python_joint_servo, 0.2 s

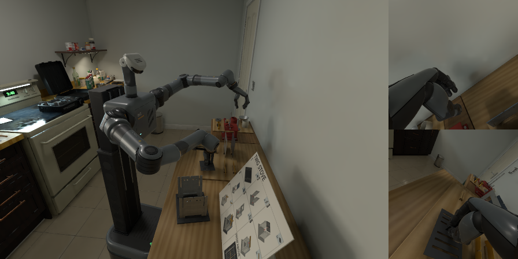R joints 66 45 -70 106 97 -54 -36, 485 44 55, 0 0 -100, -19 98 0, 0, tips 15 39 123, 24 51 125, 6 54 124, -13 47 121. L joints 80 92 -66 104 80 -68 47, 633 374 320, 2 -2 -100, -98 -19 -2, 28, tips 17 -24 123, 25 -69 125, 6 -69 125, -15 -70 121. Torso joints 668. Camera 667 -893 710, -25 87 -42, 96 28 2
right.servo_j([1.153, 0.784, -1.230, 1.849, 1.697, -0.950, -0.621])
right.gripper.move(0.000)
right.move_thumb(0.015, 0.039, 0.123)
right.move_index(0.024, 0.051, 0.125)
right.move_middle(0.006, 0.054, 0.124)
right.move_ring(-0.013, 0.047, 0.121)
left.servo_j([1.404, 1.604, -1.157, 1.820, 1.399, -1.182, 0.828])
left.gripper.move(0.028)
left.move_thumb(0.017, -0.024, 0.123)
left.move_index(0.025, -0.069, 0.125)
left.move_middle(0.006, -0.069, 0.125)
left.move_ring(-0.015, -0.070, 0.121)
torso.move(0.668)

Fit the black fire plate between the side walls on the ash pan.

right.servo_j([1.155, 0.867, -1.182, 1.901, 1.754, -0.991, -0.644])
right.move_thumb(0.021, 0.067, 0.108)
right.move_index(0.022, 0.032, 0.116)
right.move_middle(0.006, 0.044, 0.119)
right.move_ring(-0.012, 0.047, 0.121)
left.servo_j([1.404, 1.604, -1.157, 1.822, 1.398, -1.183, 0.830])
left.move_index(0.026, -0.069, 0.125)
